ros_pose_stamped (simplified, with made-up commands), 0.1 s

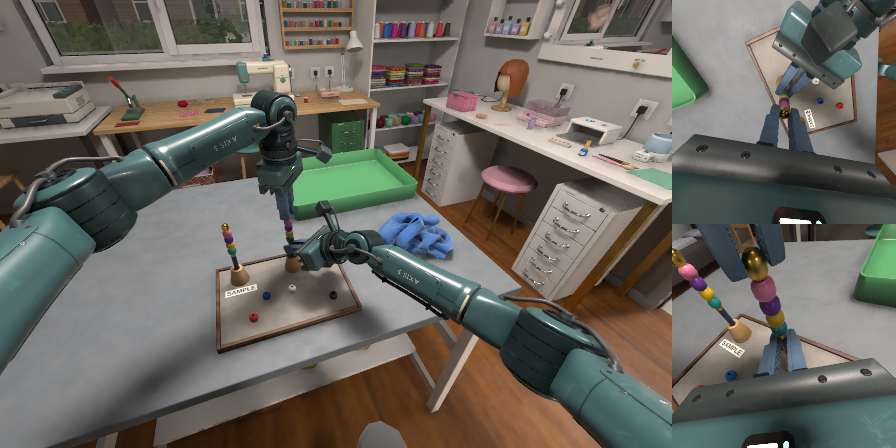R 590 184 80, 38 82 -44, 91 -42 0, 10. L 591 186 181, 0 0 -100, -99 11 0, 14. Base. Camera 115 12 524, 79 11 -61, 14 -99 0
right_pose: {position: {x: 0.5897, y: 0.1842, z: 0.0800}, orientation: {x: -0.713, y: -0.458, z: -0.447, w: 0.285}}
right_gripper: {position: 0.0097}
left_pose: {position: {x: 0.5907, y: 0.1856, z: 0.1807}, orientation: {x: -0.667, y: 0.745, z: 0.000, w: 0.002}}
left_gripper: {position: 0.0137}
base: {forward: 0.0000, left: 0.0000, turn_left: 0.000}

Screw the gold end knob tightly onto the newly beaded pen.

right_pose: {position: {x: 0.5897, y: 0.1840, z: 0.0797}, orientation: {x: -0.713, y: -0.459, z: -0.447, w: 0.284}}
right_gripper: {position: 0.0000}
left_pose: {position: {x: 0.5917, y: 0.1857, z: 0.1807}, orientation: {x: -0.467, y: 0.884, z: -0.001, w: 0.002}}
left_gripper: {position: 0.0085}
